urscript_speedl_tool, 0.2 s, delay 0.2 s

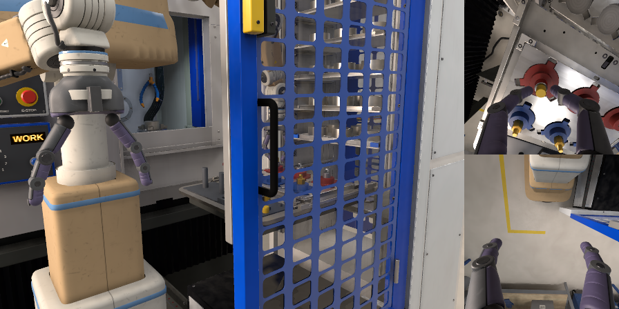R -192 120 471, 0 100 0, 81 0 59, 126, tips 0 -74 146, 0 74 147. L 160 234 1265, 0 100 0, 92 0 -40, 28, tips 0 22 146, 0 -22 147. Base. Camera 304, 0 17 99, 100 2 0

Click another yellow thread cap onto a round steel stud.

speedl(in_tool([0.000, 0.000, 0.000, 0.00, 0.00, 0.00]), a=5) # right
rq_move(0) # right
set_thumb([0.000, 0.000, 0.000]) # right
set_index([0.000, 0.000, 0.000]) # right
speedl(in_tool([-0.189, 0.046, -0.055, -0.01, 0.01, 0.20]), a=5) # left
rq_move(203) # left
set_thumb([0.000, 0.000, 0.000]) # left
set_index([0.000, 0.000, 0.000]) # left
set_base([0.000, 0.000, 0.00])
